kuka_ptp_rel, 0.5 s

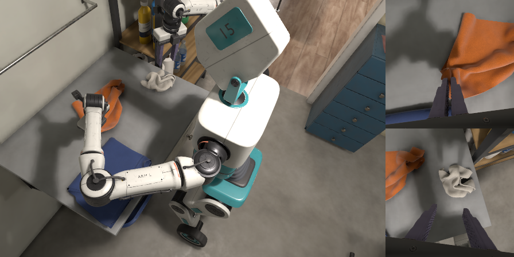R joints 113 41 -83 104 -71 104 -86, 423 -171 403, 9 0 -100, -45 -89 -4, 60. L joints 95 47 -93 100 -98 76 -125, 548 206 238, 29 -8 -95, -1 -100 8, 6. Torso joints 334. Base. Camera 3 602 1201, 16 -53 -83, -88 -45 12

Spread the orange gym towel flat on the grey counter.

R: PTP_REL {A1 -0.05, A2 -0.09, A3 0.03, A4 -0.13, A5 -0.05, A6 -0.01, A7 -0.28}
L: PTP_REL {A1 0.10, A2 -0.32, A3 0.06, A4 0.12, A5 0.00, A6 0.18, A7 0.43}
L: GRIP(7.5)
